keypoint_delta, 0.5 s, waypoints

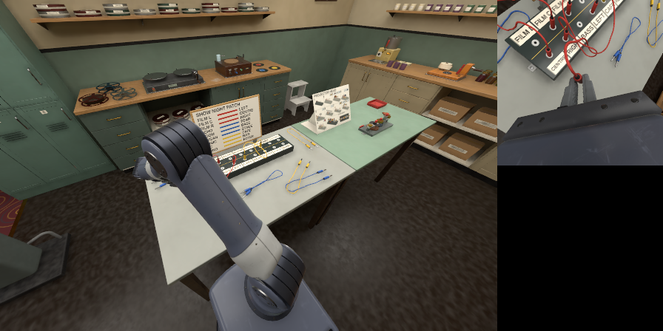R -259 587 494, 40 79 46, 91 -41 -8, 12. Base. Head -31 45. Camera 762, 0 71 71, 100 0 0

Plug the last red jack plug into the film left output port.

R470453596486485526464508515 B500500500
